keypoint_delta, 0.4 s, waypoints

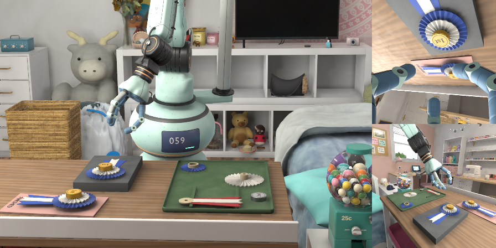R -210 422 1780, -48 81 -33, 50 -6 -87, 55, tips 0 -35 146, 31 18 147, -31 18 147. Camera 599, 0 23 97, 100 2 0

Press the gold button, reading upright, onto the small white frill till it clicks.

done
